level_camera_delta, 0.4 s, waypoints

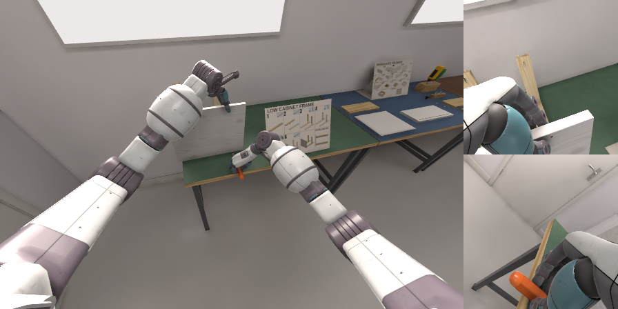R 41 709 573, -6 96 26, -97 0 -23, 16, tips 21 40 153, 33 78 154, 9 75 154. L -22 427 733, 34 94 10, 26 1 -96, 12, tips 22 -45 151, 33 -78 154, 9 -78 154. Base. Head 2 46. Camera 1535, 0 72 70, 100 0 0

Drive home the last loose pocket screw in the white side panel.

R498501504501500500485t503521493i498487496m499492496 L500503499499500500488t503478491i498514496m499513495 B500500500
